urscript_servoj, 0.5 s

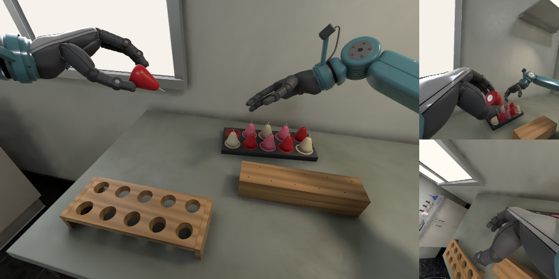R joints 96 64 -73 81 129 -66 53, 579 -263 214, -21 93 -30, 84 2 -54, 66, tips 15 6 125, 22 87 126, 4 87 125. L joints 81 26 -35 92 96 -59 27, 557 8 318, -23 -81 -54, -78 48 -39, 33, tips 15 -22 124, 24 -70 125, 6 -71 125. Torso joints 215. Base. Head -16 38. Camera 191 -24 441, 76 -22 -61, -28 -96 0
servoj([1.6769, 1.1135, -1.2660, 1.4076, 2.2553, -1.1455, 0.9185]) # right
rq_move(79) # right
set_thumb([0.015, 0.006, 0.125]) # right
set_index([0.022, 0.087, 0.126]) # right
set_middle([0.004, 0.087, 0.125]) # right
servoj([1.4074, 0.4567, -0.6192, 1.6102, 1.6728, -1.0236, 0.4761]) # left
rq_move(167) # left
set_thumb([0.015, -0.022, 0.124]) # left
set_index([0.024, -0.070, 0.125]) # left
set_middle([0.006, -0.071, 0.125]) # left
set_torso([0.215])
set_base([0.000, 0.000, 0.0000])
set_head([-0.2806, 0.6617])

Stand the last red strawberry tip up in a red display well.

servoj([1.5490, 1.1777, -1.2384, 1.6451, 2.4118, -0.8612, 1.1798]) # right
rq_move(77) # right
servoj([1.4093, 0.4494, -0.6190, 1.6054, 1.6687, -1.0162, 0.4770]) # left
rq_move(207) # left
set_thumb([0.015, -0.037, 0.121]) # left
set_index([0.023, -0.063, 0.123]) # left
set_middle([0.006, -0.063, 0.123]) # left
set_head([-0.2829, 0.6599])
